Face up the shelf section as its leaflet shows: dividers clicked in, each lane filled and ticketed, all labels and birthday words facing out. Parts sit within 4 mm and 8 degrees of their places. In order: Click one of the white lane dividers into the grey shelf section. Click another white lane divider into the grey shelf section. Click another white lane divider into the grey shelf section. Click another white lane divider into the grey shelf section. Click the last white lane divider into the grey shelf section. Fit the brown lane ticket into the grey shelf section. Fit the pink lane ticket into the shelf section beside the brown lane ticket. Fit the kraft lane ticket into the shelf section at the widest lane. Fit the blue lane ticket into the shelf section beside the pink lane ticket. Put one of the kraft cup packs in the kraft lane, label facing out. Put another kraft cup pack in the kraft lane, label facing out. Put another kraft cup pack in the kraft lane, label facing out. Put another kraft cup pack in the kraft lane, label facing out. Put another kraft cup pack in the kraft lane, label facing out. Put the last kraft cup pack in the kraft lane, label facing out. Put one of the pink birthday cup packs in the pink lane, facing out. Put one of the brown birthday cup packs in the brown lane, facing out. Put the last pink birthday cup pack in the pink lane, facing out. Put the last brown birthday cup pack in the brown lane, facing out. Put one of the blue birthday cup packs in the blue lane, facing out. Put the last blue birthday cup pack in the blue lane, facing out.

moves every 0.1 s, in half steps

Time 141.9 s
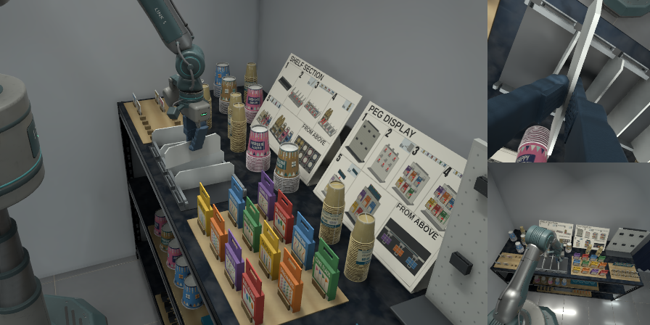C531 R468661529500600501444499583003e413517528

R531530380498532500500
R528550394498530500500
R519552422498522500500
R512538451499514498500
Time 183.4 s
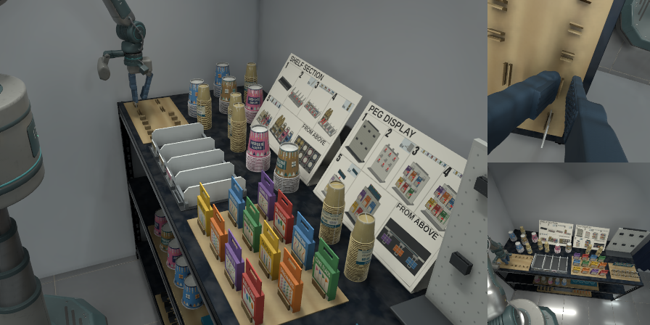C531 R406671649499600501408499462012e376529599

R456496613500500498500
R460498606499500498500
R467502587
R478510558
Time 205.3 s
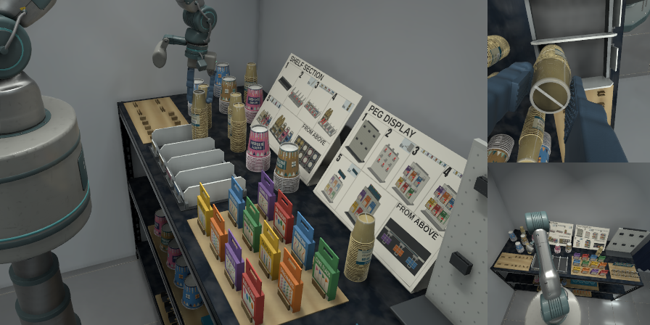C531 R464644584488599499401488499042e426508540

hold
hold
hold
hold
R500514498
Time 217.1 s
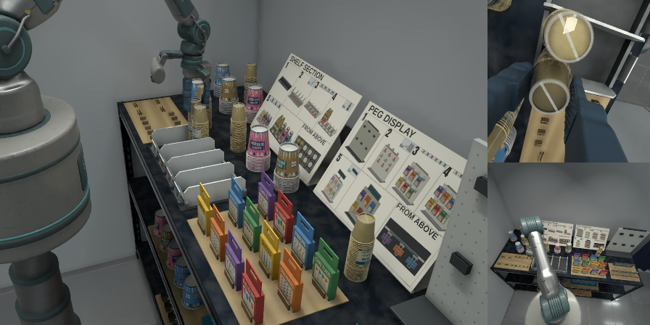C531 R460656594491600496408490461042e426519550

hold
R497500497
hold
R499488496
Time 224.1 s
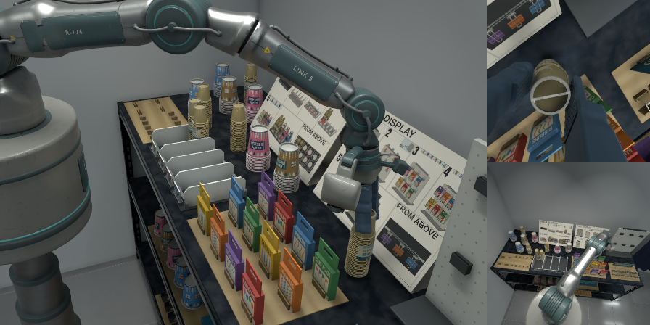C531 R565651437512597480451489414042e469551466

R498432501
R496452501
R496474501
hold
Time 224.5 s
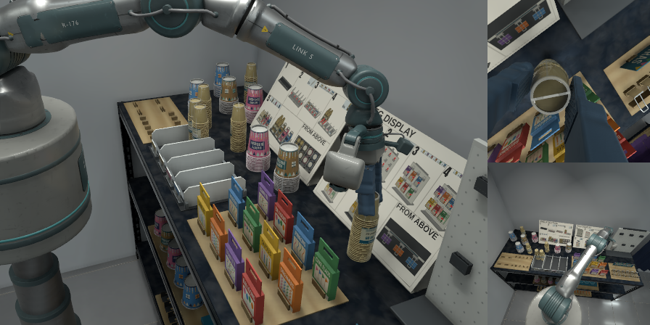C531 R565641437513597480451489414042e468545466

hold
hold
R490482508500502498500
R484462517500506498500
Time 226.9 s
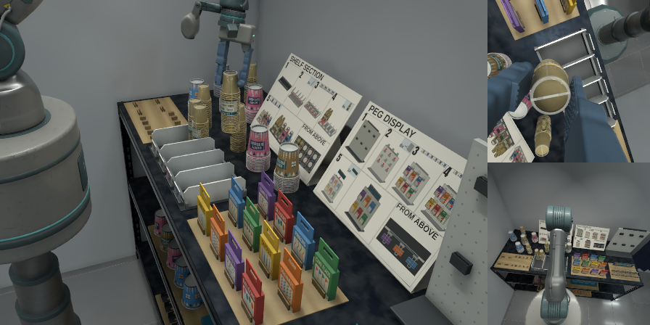C531 R486611537483597482405489530042e429492512

R413498607502542500500
R413498607502542500500
R415500607502540500500
R415500605504540501500
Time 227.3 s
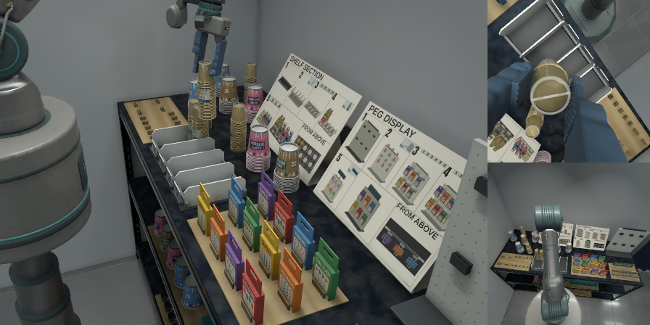C531 R469611559480597487418490556042e422491520

R415498605504542501500
R418500600501540502500
R432508586501534502500
R447520567502526500500
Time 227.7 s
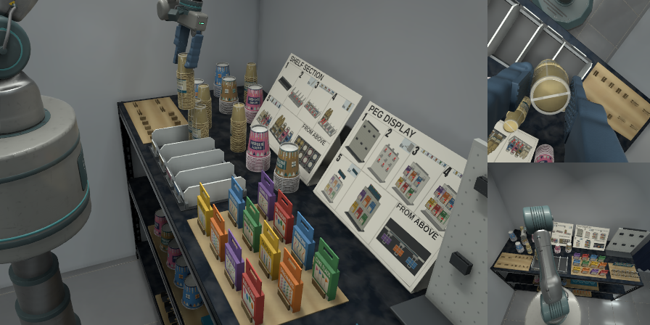C531 R454612578477597493435490575042e416491528

R468542540504516501500
R484560517502508500500
R495558503
R498540500
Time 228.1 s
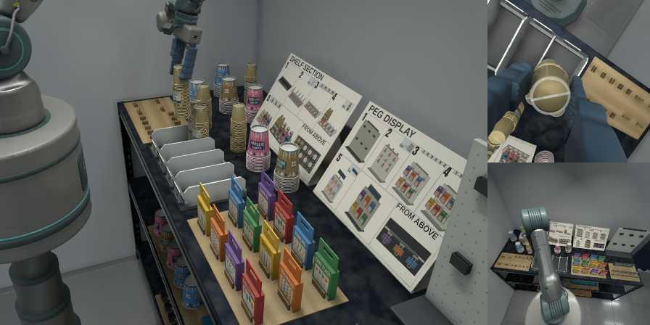C531 R452623582476597495439489578042e417496533

R499518498
hold
R499498498
hold
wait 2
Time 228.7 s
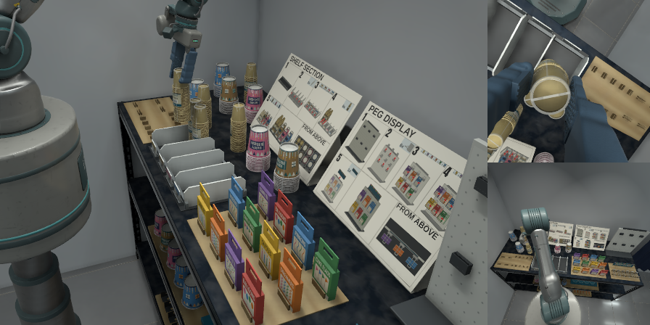C531 R451625582476597495439489578042e418497534

R501498496
R502498492
hold
hold
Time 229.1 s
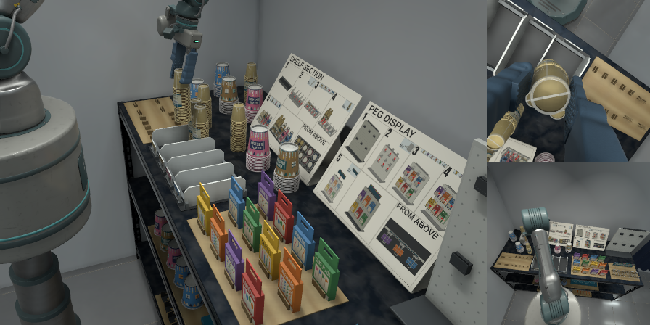C531 R452625582476597495439489578042e418497534

hold
R498498501502500500500
R497500503504502501500
R498504501
R497510497502500500500
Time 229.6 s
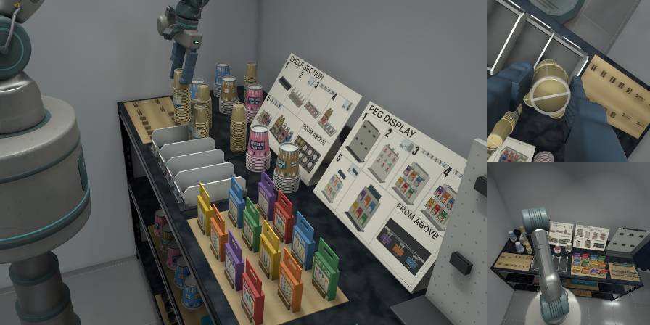C531 R452625583476597497439488579042e419497534

R497528497
R499544498
R504558499
R506560499
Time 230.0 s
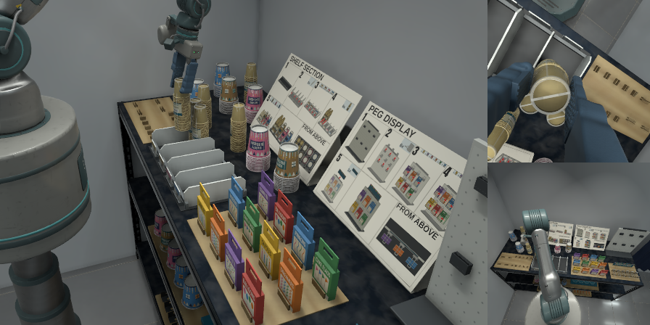C531 R452634583476597497439487578042e422502537

R504554499
R500542498
R499524498
hold
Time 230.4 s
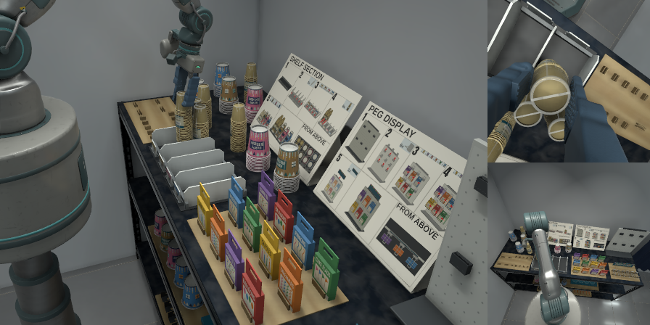C531 R453644583476597497439487578042e425508541

hold
hold
hold
R499514496
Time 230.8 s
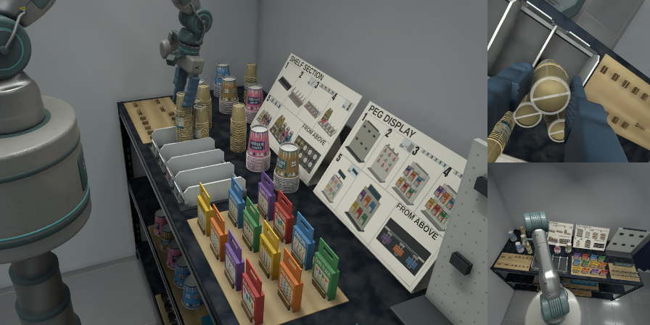C531 R453644583476597497439487578042e425508541

R499532496
R499542496
R500540498
R501532496
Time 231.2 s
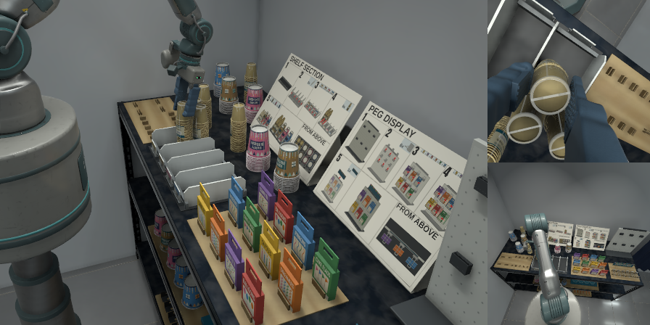C531 R453653583476597497439487578042e428513543

R499524494
R501514494
R499510496
hold
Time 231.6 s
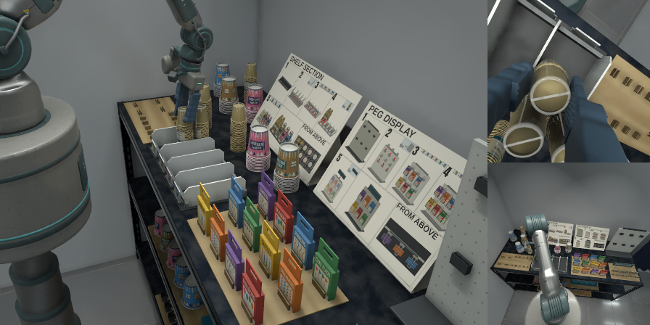C531 R453656582476597497439487578042e429516544

R499500498
hold
hold
R499498498500500502505
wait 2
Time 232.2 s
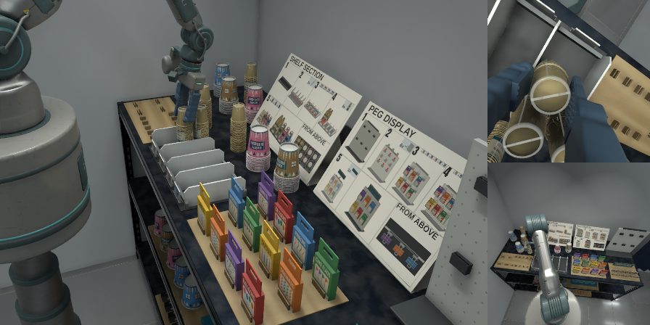C531 R453656582475597496439487579044e429516545

hold
R499490498
R499476498
R499454498
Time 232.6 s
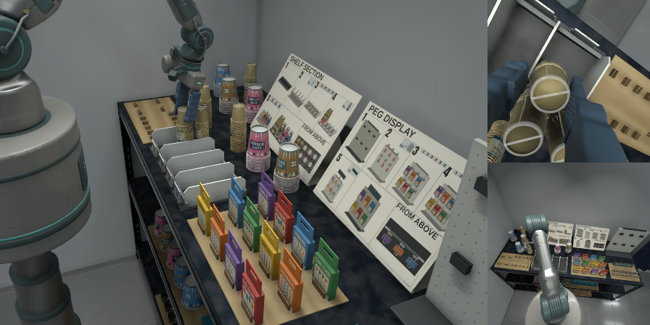C531 R453655582475597497439487578047e429515544

R499430498
R502428509502504499500
R507444524503514497500
R514470553503528495505
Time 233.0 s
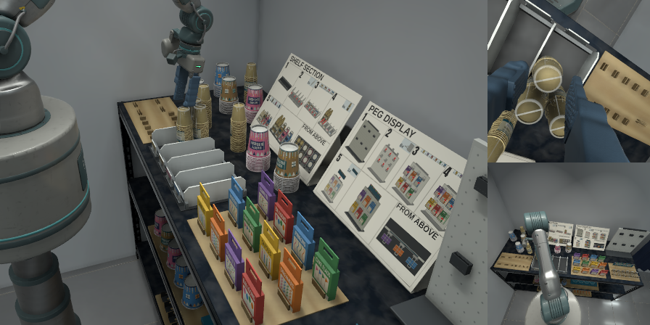C531 R454642585477597499442487581047e425507540

R523486584504542493500
R528498605504552491500
R532498617503560486500
R535498621504564484500
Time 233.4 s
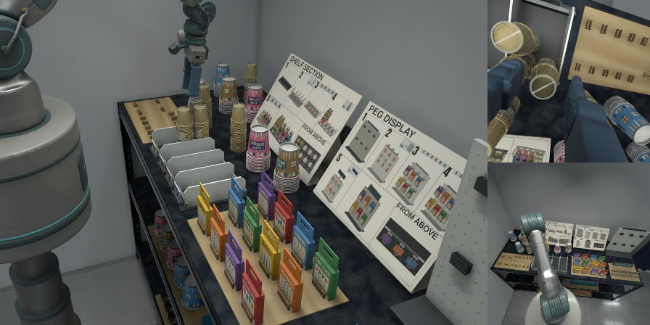C531 R459641605484598507473489595052e424512547

R537496622504564484500
R534500615504562484500
R532504606501556486500
R525510586501546488500
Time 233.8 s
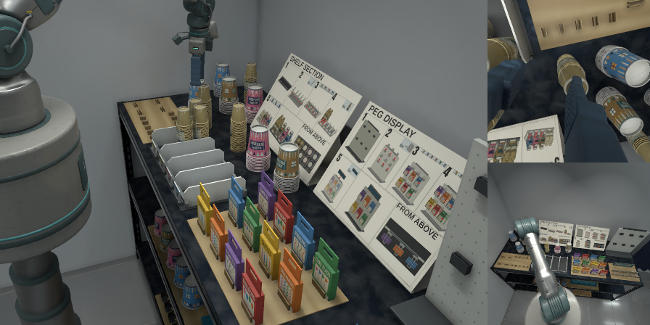C531 R466641628497599511514489598052e422524556

R519518558500532490500
R509518529501518494500
R504508509
hold
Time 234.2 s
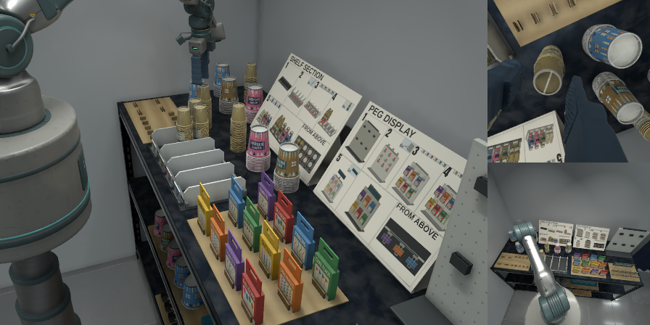C531 R469645637503599510529489595052e421532561

hold
hold
R501506496500498498500
R501518496
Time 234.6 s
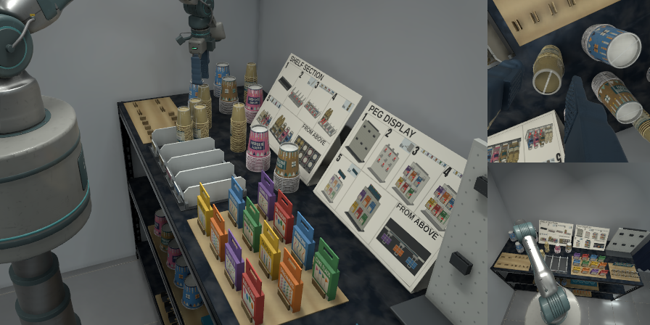C531 R469645637503599511528489595052e421532561

R501536496500498498500
R500546498
R499544498
R499534498
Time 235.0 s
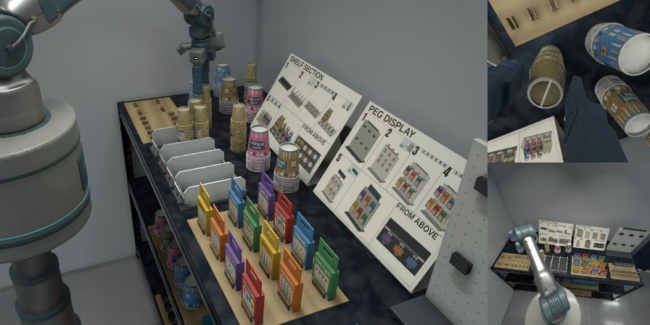C531 R470654637504599511527489595052e422538563

R498518493
R496508491
hold
hold
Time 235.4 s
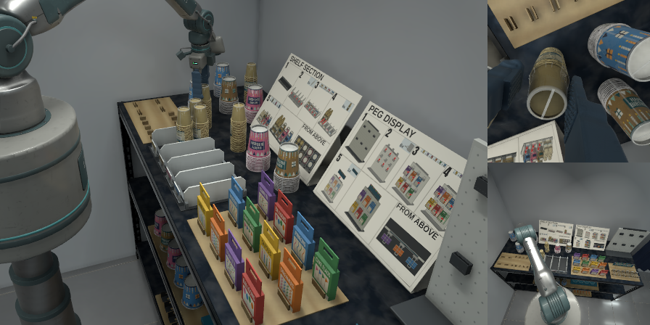C531 R469657636504599511527488595052e422539563

hold
R499498498500500500488
hold
hold
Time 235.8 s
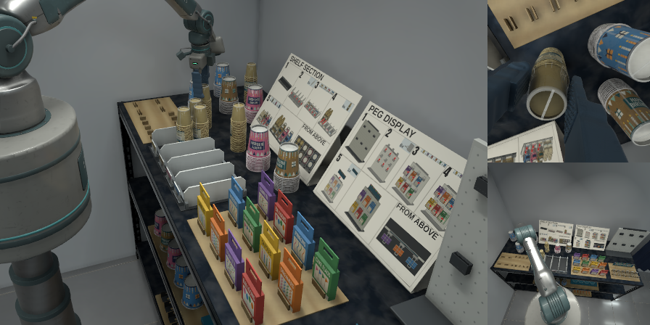C531 R469657636504599511527488595043e423539563

hold
R499488496
R499476496
R499454498
